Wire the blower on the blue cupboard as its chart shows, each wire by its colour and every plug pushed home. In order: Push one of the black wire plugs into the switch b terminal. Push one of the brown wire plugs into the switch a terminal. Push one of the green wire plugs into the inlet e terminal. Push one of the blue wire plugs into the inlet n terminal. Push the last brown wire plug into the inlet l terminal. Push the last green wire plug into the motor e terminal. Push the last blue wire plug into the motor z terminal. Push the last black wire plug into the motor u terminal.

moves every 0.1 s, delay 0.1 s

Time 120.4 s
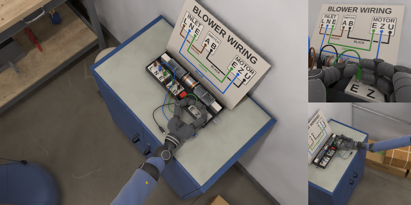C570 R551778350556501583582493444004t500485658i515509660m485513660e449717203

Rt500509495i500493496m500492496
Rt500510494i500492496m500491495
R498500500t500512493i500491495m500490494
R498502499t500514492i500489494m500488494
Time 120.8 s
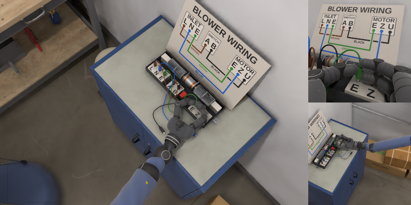C570 R551778350556501583582493444004t500485658i515509660m485513660e449717203

R498505499
R498507499
R498509499t500514491i500489494m500488493
R498511499
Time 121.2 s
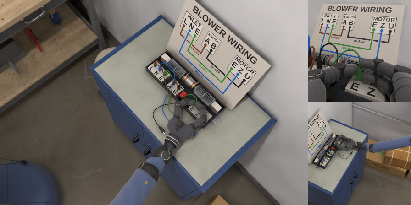C570 R551779350556501583582493444003t500485659i515509660m485513660e449718204

R498512499
hold
R498509499
hold
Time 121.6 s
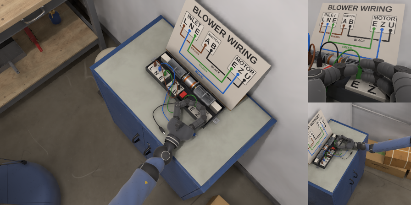C570 R551780350556500583582493444003t500485659i515509659m485513660e448719205

hold
R498507499t500512493i500491495m500490495
R498505499t500509495i500493497m500493496
R498501499t500507496i500495498m500494497
R498498499t500505498i500496499m500495498
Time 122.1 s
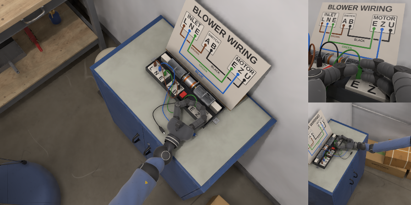C570 R551780350556501583582493444003t500485659i515509659m485513660e448719205

R498496500t500504498i500497499m500496498
R498495500
Rt500504498i500498499m500497498
Rt500503499m500497499
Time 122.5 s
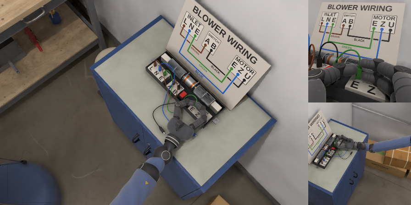C570 R551780350556501583582493444004t500484659i515509660m485513661e448718203

hold
Rm500497499
Ri500499500
Rt500501499i500502500m500500499
Rt500497499i500507500m500504499
Rt500494500i500510500m500506499
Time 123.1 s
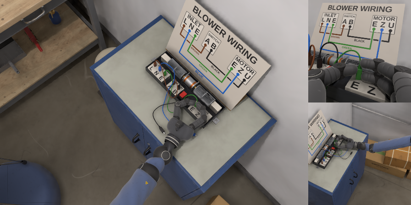C570 R551780350556501583582493444006t500484659i515510660m485514661e448718203

Rt500494500i500509500m500506499
Rt500496500i500506500m500504500
hold
hold
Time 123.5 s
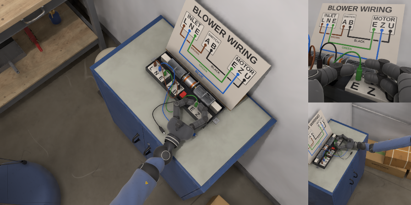C570 R551779350556501583582493444019t500478659i515520660m485520660e448718203

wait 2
R498497499
R497497497
R496495495
R493491490497499500500e505487489
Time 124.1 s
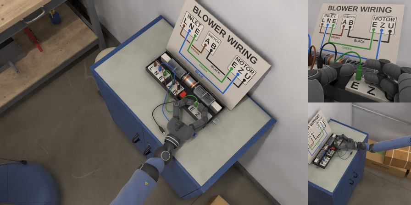C570 R550779349556501583582493444020t500478659i515520660m485520660e448718203

R490485486494497500500e508475480
R489476482490494500500e512461471
R488472482486490500500
R492474483482487499500
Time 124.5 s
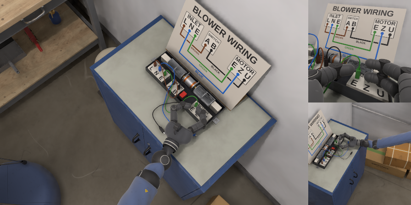C570 R546773343552510585585488449020t500478659i515520660m485520660e451707194

R495480484478483499500
R498486487476479498500
R500490488476477497500
R500493489478477495500
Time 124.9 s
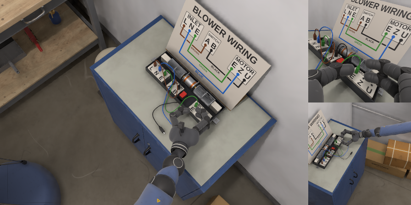C570 R544767338532535588594474477020t500478659i515521660m485521660e456686184

R500493490479477495500
R499493490481478494500
R500492491482478493500
R499494491482477493500e514489536
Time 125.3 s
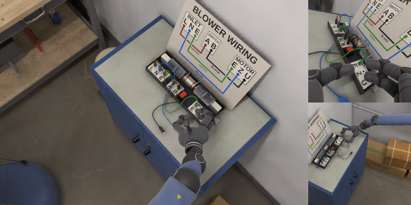C570 R544766333509556582592464514020t500478659i515521660m485521660e461676188

R499494492482477493500e514491542
R498496492483477492500e516486546
R499498492483476490500e517481551
R499502492481475489500
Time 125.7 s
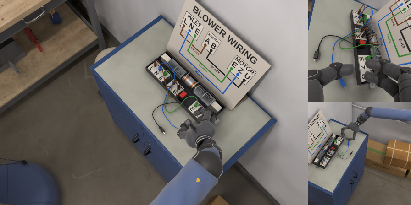C570 R544766329493574567578462550020t500478659i515521660m485521660e466670200

R498507492480473488500
R497510492479473487500
R497513492478473486500
R497513492477474486500
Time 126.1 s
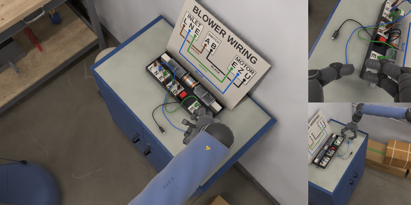C570 R543771324487590542547468583020t500478659i515521660m485521660e471662218

R497515493478477487500
R497518495480480489500
R497522497483484491500
R498524499487489493500
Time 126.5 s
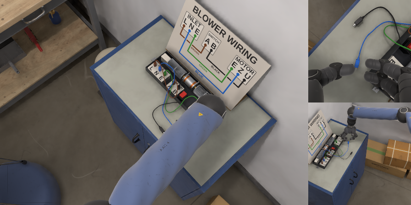C570 R543780321494599512514489598020t500478659i515521660m485521660e473657236

R498522500491493495500
R498516500494495496500
R498509500
hold
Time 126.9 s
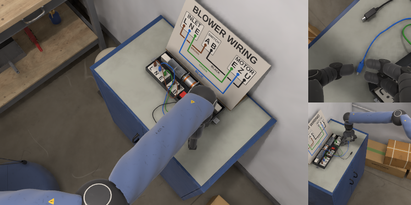C570 R543789320499600500504500600020t500478659i515521660m485521660e472660246

hold
hold
hold
R498503501
